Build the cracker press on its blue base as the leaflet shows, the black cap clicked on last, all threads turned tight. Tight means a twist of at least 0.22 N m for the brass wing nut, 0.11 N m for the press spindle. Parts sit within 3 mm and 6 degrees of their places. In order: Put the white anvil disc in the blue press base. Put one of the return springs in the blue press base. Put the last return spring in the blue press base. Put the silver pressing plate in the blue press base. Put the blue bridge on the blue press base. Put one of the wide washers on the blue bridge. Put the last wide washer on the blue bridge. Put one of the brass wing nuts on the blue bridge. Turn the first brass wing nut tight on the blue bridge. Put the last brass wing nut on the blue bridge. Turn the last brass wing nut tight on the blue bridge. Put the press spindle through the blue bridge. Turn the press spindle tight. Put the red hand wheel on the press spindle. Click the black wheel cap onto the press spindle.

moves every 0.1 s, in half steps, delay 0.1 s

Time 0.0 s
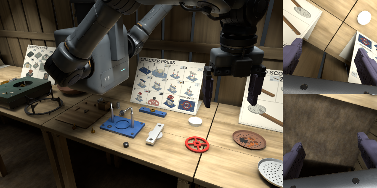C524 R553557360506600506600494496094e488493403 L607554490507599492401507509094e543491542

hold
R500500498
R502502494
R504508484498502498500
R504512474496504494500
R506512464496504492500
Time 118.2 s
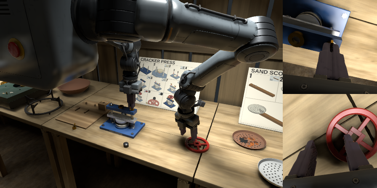C524 R552641442518597517567500426050e572524384 L486615466500600501593500464003e424519492

L502500499499574498500
L502500499500590500500
L502500499500590500500e514468496
L502500499500590500500
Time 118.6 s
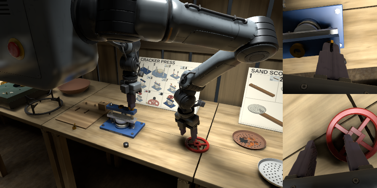C524 R552641442518597517567500426050e572524384 L486615466500600500567500426003e425515492

L501500497500588500500
L501500497499570498500
L501500497499550498500
L502500499500542500500
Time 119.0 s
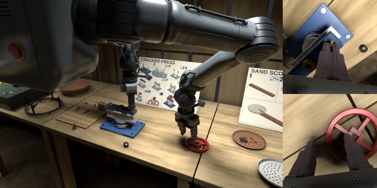C524 R552641442518597517567500426050e572524384 L486615466501600500510500401003e427509491

L502500499500540500500
L501500497500540500500
L501500497500542500500
L501500497500542500500
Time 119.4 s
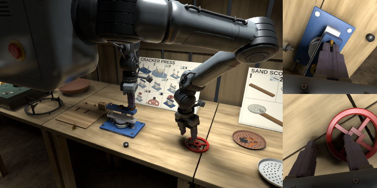C524 R552641442518597517567500426050e572524384 L486615466500600500479500402003e428506490

L501500497500540500500
L501500497499526498500
hold
hold
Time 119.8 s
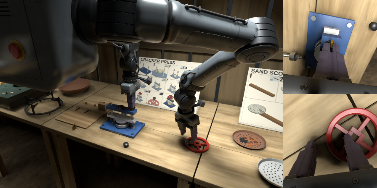C524 R552641442518597517567500426050e572524384 L486615466501600500456500410003e429504489

L501500497500504500517
hold
hold
hold
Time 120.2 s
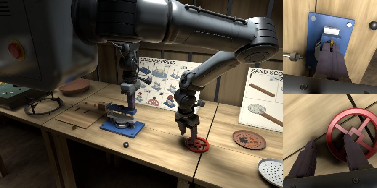C524 R552641442518597517567500426050e572524384 L486615466501600500455501411003e429504489

hold
hold
hold
hold
L501484502500500500540
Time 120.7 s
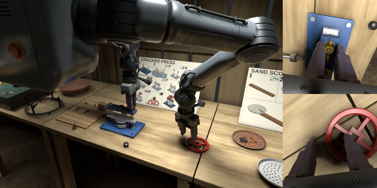C524 R552641442518597517567500426050e572524384 L486615466501600500454500411020e429504489

L496466502500498500540e493472503
L474454501500494500540e473464517
L446454503498490501540e450460530
L415480507498484501540
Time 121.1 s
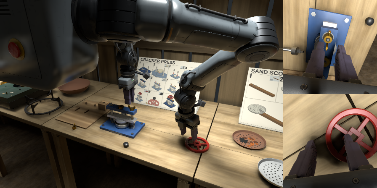C524 R552641442518597517567500426050e572524384 L482607466501600500457500410030e426499491

L393510508500480500529
L385524505500478500500
L385526505498478501500
L386528507499480503500
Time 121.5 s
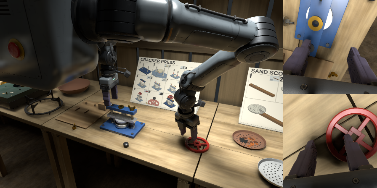C524 R552641442518597517567500426050e572524384 L458609467501600500471500404066e409497500

L385528510501478502500
L386526507500478500500
L386528507498478501500e379542515
L389532508500480500500e359562504
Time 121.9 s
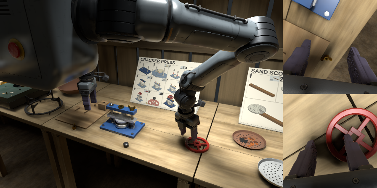C524 R552641442518597517567500426050e572524384 L433615469501600500487500401066e388501505

L392538506500480500500e355568486
L416560504501484502500e385578476
L444582504501490502500e428578474
L472580502e469560481
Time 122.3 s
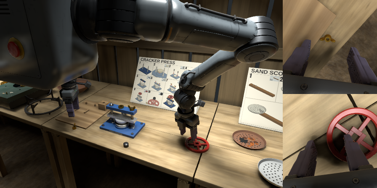C524 R552642442518597517567500426050e572524384 L412627470500600499501499400066e359516503

L493560503
L501538502
L502522499
L500510500
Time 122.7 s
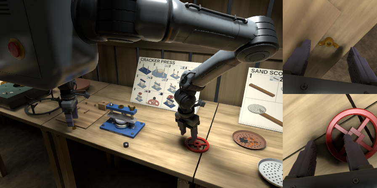C524 R552641442519597517567500426050e572524384 L410638470500600500502500400066e355526500

hold
hold
hold
L498508501500498500490
L496516502500496500500
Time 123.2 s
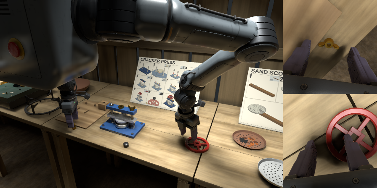C524 R552641442518597517567500426050e572524384 L410639470500600500502500400066e355527500

L498522501
L501524502e497520495
L500518500e491522491
L500510500e491518491
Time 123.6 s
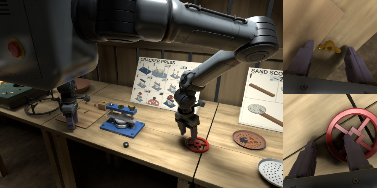C524 R552641442519597517567500426050e572524384 L410644470500600500504500400056e355530499

hold
L500502500
hold
hold
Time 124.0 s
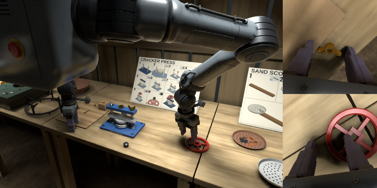C524 R552641442518597517567500426050e572524384 L410645470500600500504500400056e354532498

L500500500500500500460
L500500500500500500460
L500500500500500500460
hold
L500500500500500500460
L500500500500500500490
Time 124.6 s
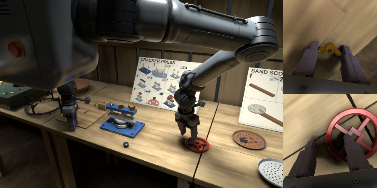C524 R552641442518597517567500426050e572524384 L409645470500600500504500400040e354532498

L500500500500500500490
L500500500500500500490
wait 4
L500486500
L503468501500498500500
L515446504500486500500
L531430505500472500500
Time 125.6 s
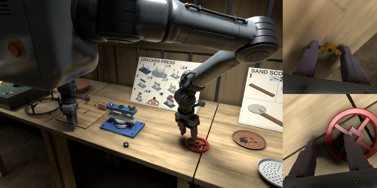C524 R552641442518597517567500426050e572524384 L410642470500600500504500400040e353531498

L548434508501456502500
L560448510501444502500
L567458511500440500500
L565462512500438500500e560486514
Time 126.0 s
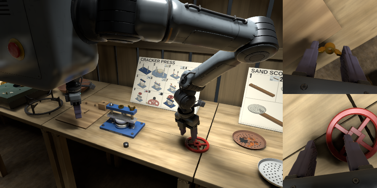C524 R552641442519597517567500426050e572524384 L419628472500600500535500406040e360526501

L564462510500438500500e563480512
L565462512500440500500e569466512
L565462512500440500500e571454511
L565462512500440500500e567458506
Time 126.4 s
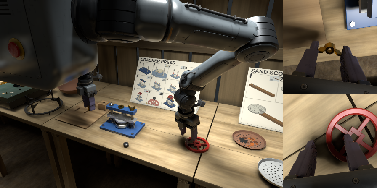C524 R552641442519597517567500426050e572524384 L434619475500600500574500433040e374521504

L564462510498440501500e563460502
L565462512500438500500e559460499
L563466512500440500500e553476495
L557474509500446500500e546480494
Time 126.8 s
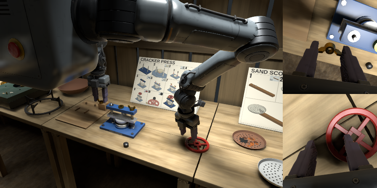C524 R552641442519597517567500426050e572524384 L449611477500600500597500474040e388512505

L543494506500460500500e543478493
L527512505500474500500e532490494
L512516503e512508497
L503516501e502512499
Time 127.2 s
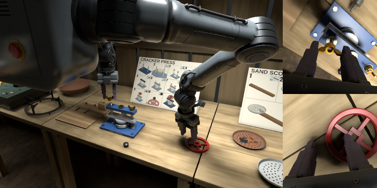C524 R552641442519597516567500426050e572524384 L458609479500600500600500506040e398508504

L500510500
hold
hold
L500500500500498500500
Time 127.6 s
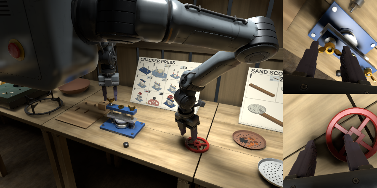C524 R552641442518597516567500426050e572524384 L459611479500600500600500507040e398510504

hold
hold
hold
L500504500
L500508500502502499500
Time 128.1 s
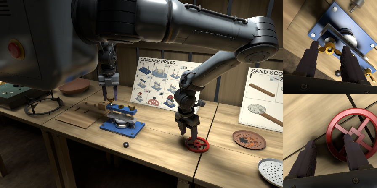C524 R552641442518597517567500426050e572524384 L459611479500600500600500508040e398510504

L500508500
L499508498
L500510500
L500510500
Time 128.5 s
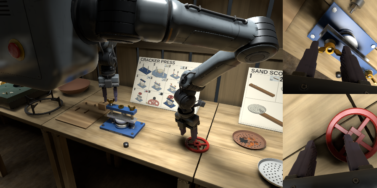C524 R552641442518597517567500426050e572524384 L459613479500600501600500507040e398511504

L500508500
L500508500
hold
L500500500
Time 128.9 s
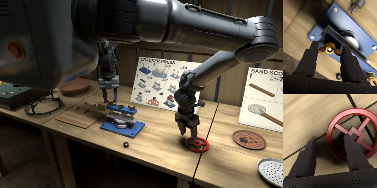C524 R552641442518597517567500426050e572524384 L459614479500600501600500507040e398512503

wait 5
L502500499500548500500
L502500499500598500500
L502500499499614498500
L502500499500616500500e516466497
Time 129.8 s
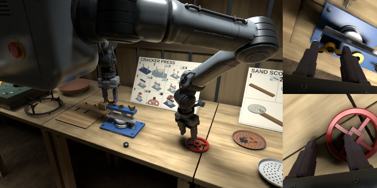C524 R552641442518597517567500426050e572524384 L459614479500600501595500470040e399510503

L502500499500616500500
L504500498499616498500
L504500498500616500500
L504500498500616500500e521464492
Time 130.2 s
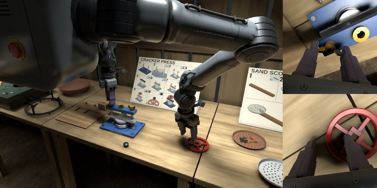C524 R552641442518597517567500426050e572524384 L459614479500600500536500407040e402503503

L504500498499616498500
L503500496499616498500e511480495
L503500496499616498500e506494495
L503500496500608500500e498508501
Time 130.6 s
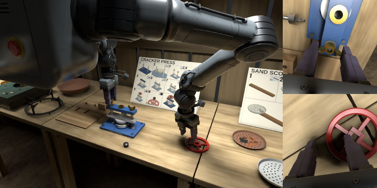C524 R552642442518597517567500426050e572523385 L459614479500600500450500414040e406497501

L503500496500566500500
L503500496497522499500
hold
hold
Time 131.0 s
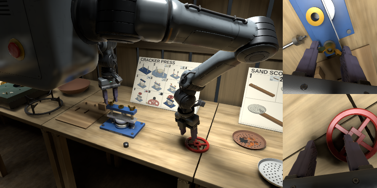C524 R552641443518597517567500426050e572524384 L459614479500600500413500450040e406498501

L502500499500500500500
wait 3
L500500500500500500500
hold
hold
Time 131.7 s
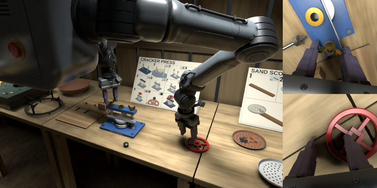C524 R552641442518597517567500426050e572524384 L459614479500600500413500451040e406498501

hold
L500500500500500500510
hold
hold
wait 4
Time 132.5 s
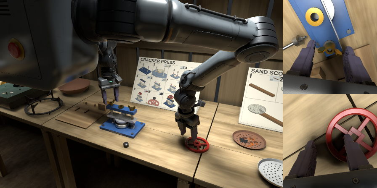C524 R552641442518597517567500426050e572524384 L459614479500600500413500451050e406498501

L493498512500498500500
L481494531
L488494541500494500500e464512512
L511498537500488500500e484522508
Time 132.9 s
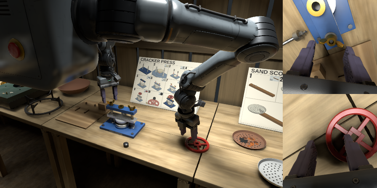C524 R552641442518597517567500426050e572524384 L456614484500600500414500450050e403497502

L530500530500484500500e508516498
L541500525500482500500
L541502507500482500500
L545500488500484500500
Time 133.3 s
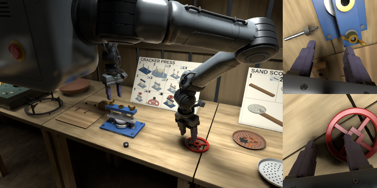C524 R552641442518597516567500426050e572524384 L463614490500600500421500439050e403501502

L540500472500484500500
L533500458501482497500
L516500453501482497500
L494500459500482500500
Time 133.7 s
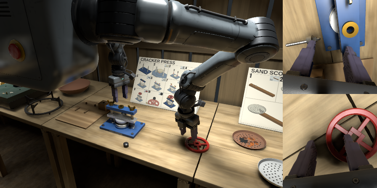C524 R552641442519597516567500426050e572524384 L471614483501600500429500429050e410503500

L475502474500482500500
L457502489498484501500
L447502509498484501500
L445502528500482500500
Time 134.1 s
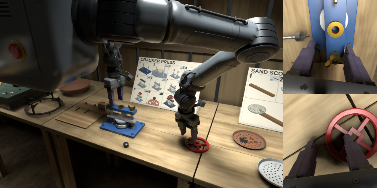C524 R552641442518597516567500426050e572524384 L464614479500600500439500421050e407505501

L452500540500482500500
L467500548501484502500
L494500545501484502500
L517500536500482500500
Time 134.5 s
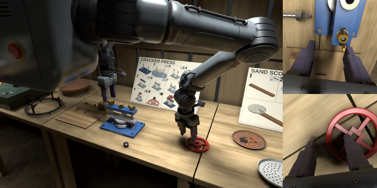C524 R552641442518597517567500426050e572524384 L456614487500600500450500413051e397504504

L534500521500482500500
L548500504500482500500
L553500486502482499500
L549498473501482497500
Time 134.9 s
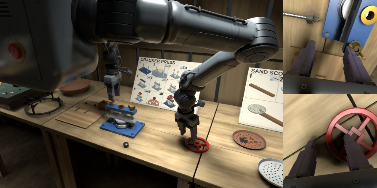C524 R551641442518597517567500426050e572524384 L463614491499600499463499407050e401506503

L530500464501484497500
L506502462500484500500
L481502465500482500500
L461500474499482498500
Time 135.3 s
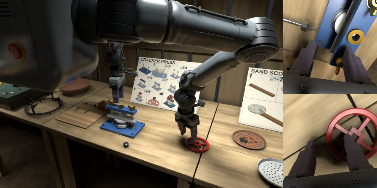C524 R552641442518597517567500426050e572524384 L468614483500600500475500403050e407508501

L447500490500484500500e458498513
L438500505500484500500e451492514
L443502520500482500500
L456500534498482501500
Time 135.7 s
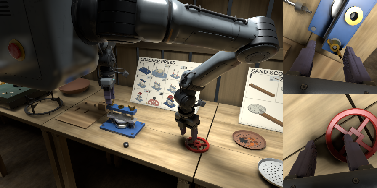C524 R552641442518597517567500426050e572524384 L456614482501600500489500401050e398508504

L482500537498484501500
L507500539501484502500
L529500533501482502500
L546500523502482499500
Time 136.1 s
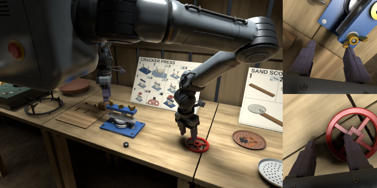C524 R552641442518597516567500426050e572524384 L454614489500600499502499400051e391508505

L554500506502482499500
L552500489500482500500
L535500475500484500500
L514500465500484500500
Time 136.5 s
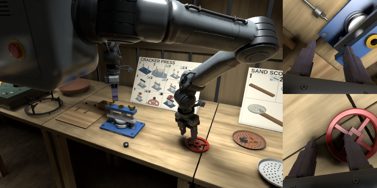C524 R552641442519597517567500426050e572524384 L464615490500600500515500401050e400510503

L492500460499482498500
L470500459499482498500
L451502470500482500500
L441502481500484500500
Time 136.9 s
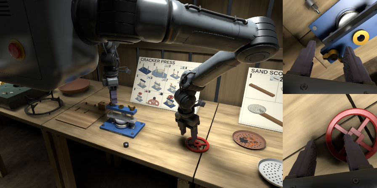C524 R552641442518597517567500426050e572524384 L460614482501600500529500404050e399512503

L442502499498484501500
L454500515498482501500
L474500530501482502500
L494500538501484502500
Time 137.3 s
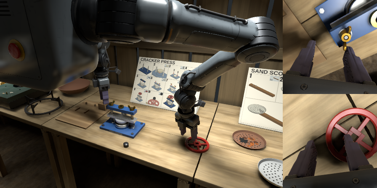C524 R552641442518597517567500426050e572524384 L450615482501600500541499409051e389513505

L517500541500484500500
L538500539500482500500
L548500526502482499500e540496495
L553498509502482499500e549492492
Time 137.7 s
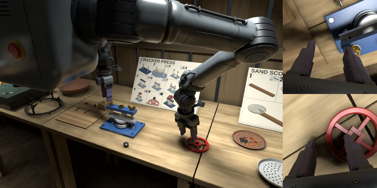C524 R551641442518597516567500426050e572524384 L454615490500600500553500415050e389513505

L539500488500482500500e540498492
L523500469500484500500e528504494
L504500456500484500500e512508497
L484500448500482500500e494510501
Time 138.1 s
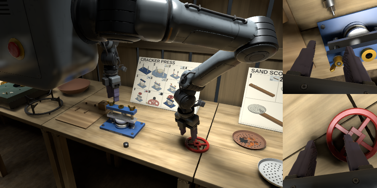C524 R552641443518597517567500426050e572524384 L461615487500600500564500423050e397512504

L482500457500456500500e494512501
L496502473500418500500
L505502487500426500500
L505500496500466500500
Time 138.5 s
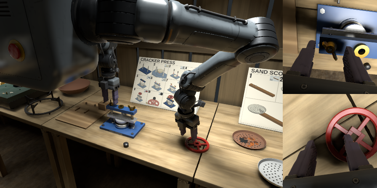C524 R552641442518597516567500426050e572524384 L459615479500600500590500456050e397516503

L500500500500492500500
hold
L500500500500500500460
L500500500500500500460
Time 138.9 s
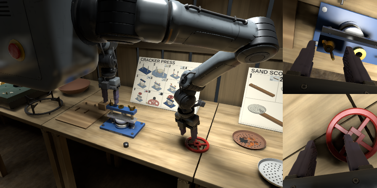C524 R552641442518597517567500426050e572524384 L459615479500600500593500464050e397517503

L500500500500500500460
L500500500500500500460
L500500500500500500471
hold
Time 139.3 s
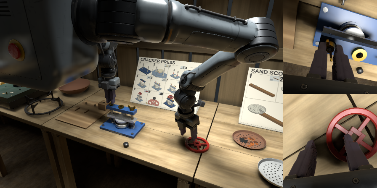C524 R551641442518597517567500426050e572524384 L459615479500600501593500464011e397517503

hold
hold
hold
L504500498499524498500
L504500498499562498500
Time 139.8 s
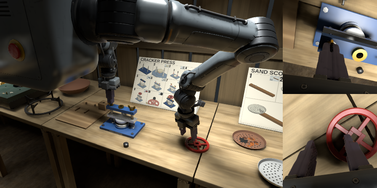C524 R552641442518597517567500426050e572524384 L459615479500600501593500464003e397517503

L503500496500586500500
L503500496500592500500
L503500496498592501500e511472499
L503500496498592501500
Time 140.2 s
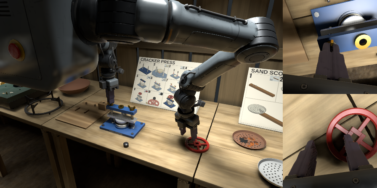C524 R552641442518597517567500426050e572524384 L459615479500600501560501420003e398514503

L503500496498578501500
L503500496498558501500
L503500496498546501500
L503500496498542501500
